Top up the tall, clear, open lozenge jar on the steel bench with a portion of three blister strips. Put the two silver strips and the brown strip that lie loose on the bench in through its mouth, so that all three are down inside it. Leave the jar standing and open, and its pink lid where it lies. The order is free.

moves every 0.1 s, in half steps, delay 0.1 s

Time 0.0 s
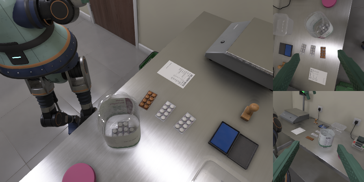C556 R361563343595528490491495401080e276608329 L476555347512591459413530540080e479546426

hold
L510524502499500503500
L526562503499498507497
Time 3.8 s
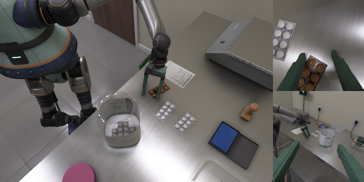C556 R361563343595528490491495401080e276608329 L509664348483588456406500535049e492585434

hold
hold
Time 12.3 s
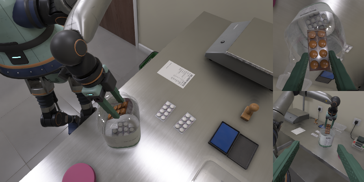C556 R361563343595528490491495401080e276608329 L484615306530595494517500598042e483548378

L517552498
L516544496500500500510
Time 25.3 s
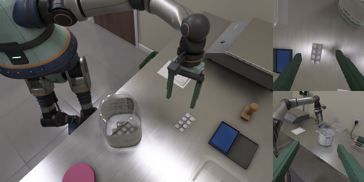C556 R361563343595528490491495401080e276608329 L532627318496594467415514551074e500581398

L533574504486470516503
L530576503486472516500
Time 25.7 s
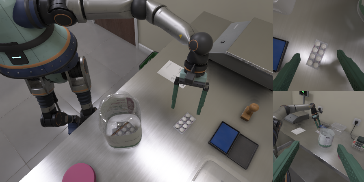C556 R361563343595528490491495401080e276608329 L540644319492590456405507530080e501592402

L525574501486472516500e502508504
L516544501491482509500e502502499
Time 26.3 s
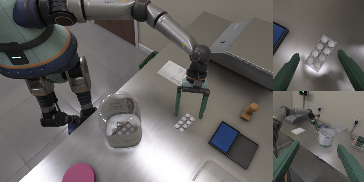C556 R361563343595528490491495401080e276608329 L544656319493585448401500514080e501595403

L499516494
L501530493
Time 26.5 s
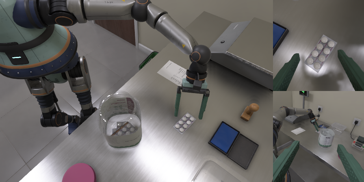C556 R361563343595528490491495401080e276608329 L544657319492585447401500514080e501595403

L504536496500500500500
L503534496
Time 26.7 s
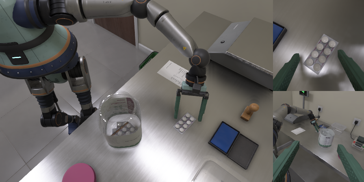C556 R361563343595528490491495401080e276608329 L544660318493585448401500514080e501590399

L501522497
hold
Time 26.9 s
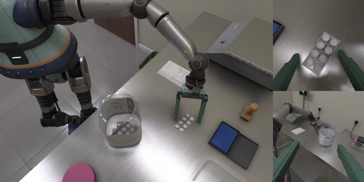C556 R361563343595528490491495401080e276608329 L544664318492585448401500515080e501588396

hold
L500502500501500502460
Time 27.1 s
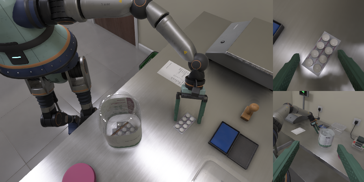C556 R360563343595528490491495401080e276608329 L544664318493585447401500514080e501588395

hold
hold
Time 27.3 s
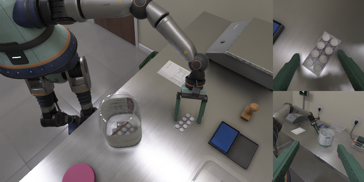C556 R361563343595528490491495401080e276608329 L545664318493585448401500514075e501587395

hold
hold
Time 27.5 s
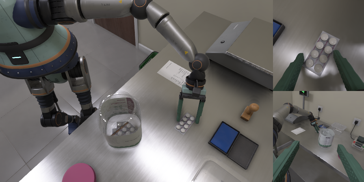C556 R361563343595528490491495401080e276608329 L545664318492585448401500514057e501587394

hold
L497502499501500502494
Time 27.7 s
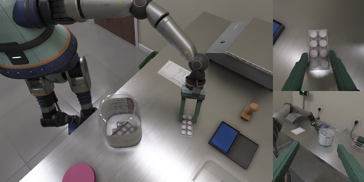C556 R361563343595528490491495401080e276608329 L545664318493585448401500514043e501587395

hold
hold
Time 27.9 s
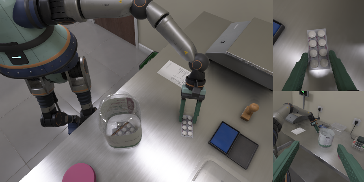C556 R361563343595528490491495401080e276608329 L545664318493585448401500514043e501587394

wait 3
L488466499506512495490e500500518
L479430499512524488500
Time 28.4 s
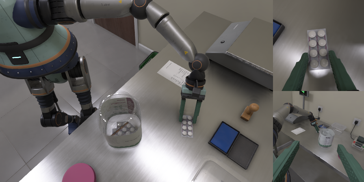C556 R361563343595528490491495401080e276608329 L545664318493585448401500514042e501587394

L479410499514528484500
L480412501518528482500
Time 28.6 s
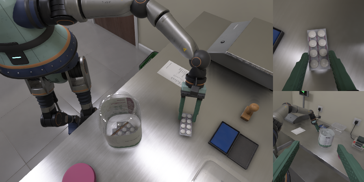C556 R361563343595528490491495401080e276608329 L543657317492587452403503523042e501587397

L478414500519528484500
L475414499517526485500
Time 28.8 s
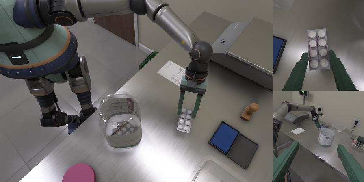C556 R361563343595528490491495401080e276608329 L540647317493591459406508533042e500584398

L472412498517528485500
L470414499517528485500
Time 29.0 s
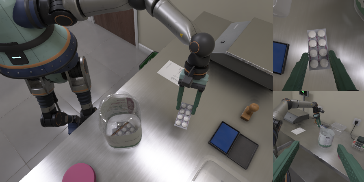C556 R361563343595528490491495401080e276608329 L538637317495594465411511543042e499578396

L469418495515528486500
L467418496515528486500
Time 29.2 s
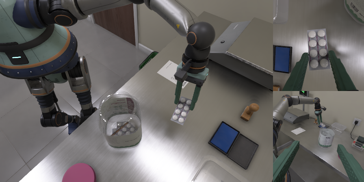C556 R361563343595528490491495401080e276608329 L535628317497596472417513553042e498571394

L462420496517528485500
L459422494516526483500
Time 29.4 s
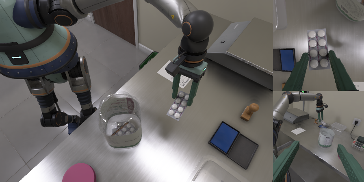C556 R361563343595528490491495401080e276608329 L531618316500598478424514563042e495564391

L455424491516526483500
L451426491515528486500
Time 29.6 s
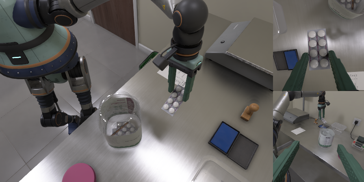C556 R361563343595528490491495401080e276608329 L526610316504599484431515571042e492558389

L444432490516528488500
L440440487517528485500
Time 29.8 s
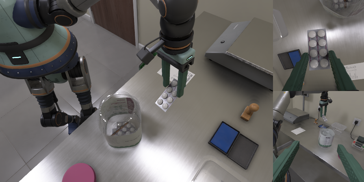C556 R361563343595528490491495401080e276608329 L521601315509599489440514579042e488553386

L433450486517526485500
L426456485517526485500
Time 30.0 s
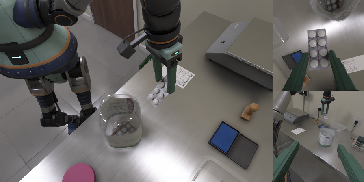C556 R361563343595528490491495401080e276608329 L514594313514599494450512586042e484548383

L422472483515528486500
L419486480515528486500e471482477
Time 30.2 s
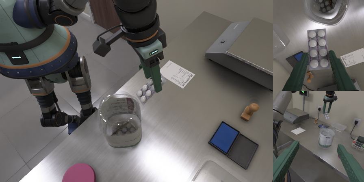C556 R361563343595528490491495401080e276608329 L506589312519598499460509591042e479543381

L420500482517526485500e478492473
L424508482515524486500e481496471
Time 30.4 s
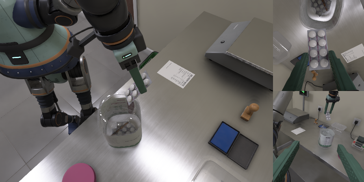C556 R361563343595528490491495401080e276608329 L497588309525597502470505595042e476541378

L452508488509516491500e489498483
hold
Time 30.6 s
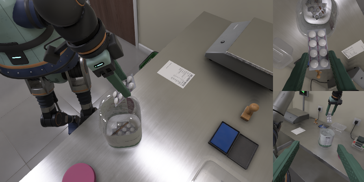C556 R361563343595528490491495401080e276608329 L489588307531595506479501598042e473540375

hold
hold
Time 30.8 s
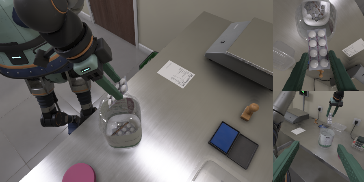C556 R361563343595528490491495401080e276608330 L486589307533594506482500598042e473540374

L501528502
L501556502
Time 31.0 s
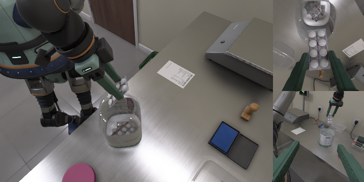C556 R361563343595528490491495401080e276608330 L487589307532594506482500598042e473540374

L501566502
L496562500e523524497
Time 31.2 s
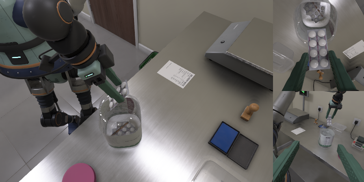C556 R361563343595528490491495401080e276608330 L487595307533594506482500598042e475541375

L488556499e524530495
L486556498e516524492
